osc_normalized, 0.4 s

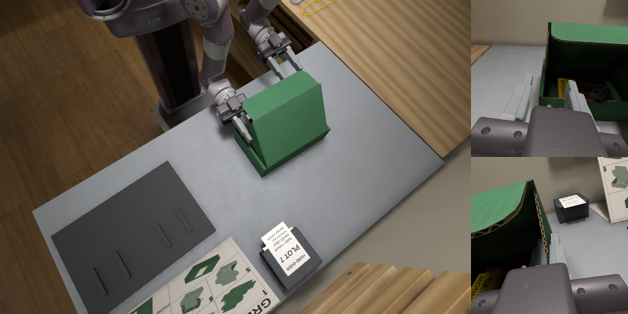R 526 -47 939, 100 -7 -7, -7 -100 -3, 6. L 428 176 959, 99 -5 -14, -6 -99 -13, 48. Base. Camera 738 -274 1607, -26 22 -94, 58 82 3

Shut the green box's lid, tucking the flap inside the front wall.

[0.000, 0.000, 0.000, 0.000, 0.000, 0.000, 0.99, -0.043, -0.055, 0.141, 0.676, 0.222, -0.182, -0.15, 0.000, 0.000, 0.000]
